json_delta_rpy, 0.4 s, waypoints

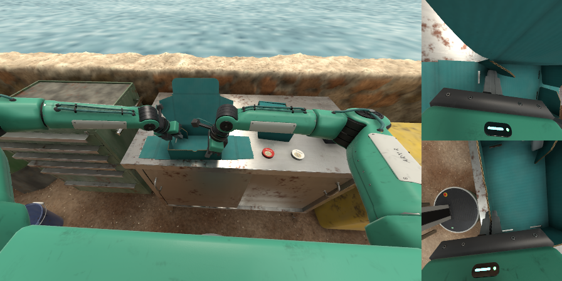R 484 35 945, -1 31 -95, 100 5 0, 2. L 596 180 925, 37 -35 -86, -9 -94 34, 0. Base. Head 3 49. Camera 132 5 1438, 66 3 -75, 5 -100 0

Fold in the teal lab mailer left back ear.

{"right": {"position": {"x": -0.1, "y": 0.0, "z": -6.7}, "rotation": {"roll": -0.2, "pitch": -0.1, "yaw": 0.3}, "grip": 0.00}, "left": {"position": {"x": -15.3, "y": 25.9, "z": 4.2}, "rotation": {"roll": 1.8, "pitch": 2.9, "yaw": 0.6}}, "base": {"forward": -0.1, "left": 0.1, "turn_left": 0.0}}
